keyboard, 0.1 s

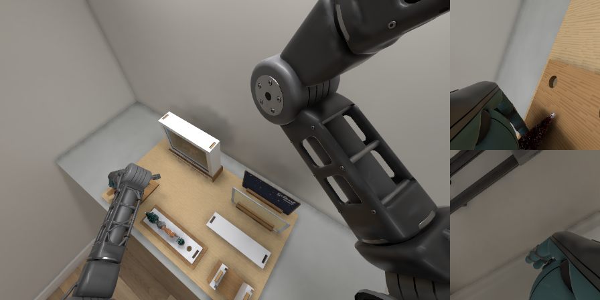R 120 -272 192, -50 -36 79, 21 -93 -29, 96, tips 15 -12 123, 21 106 124, 4 106 125, -13 107 122. L -417 724 273, -39 86 -34, 66 0 -75, 8, tips 15 -31 124, 15 -63 126, 6 -44 68, -10 -41 59. Base. Head -36 57. Camera 768, 0 84 54, 100 0 0

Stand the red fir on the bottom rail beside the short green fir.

L> d4 r7 s6 i2 l1 x8 middle 0 0 -2
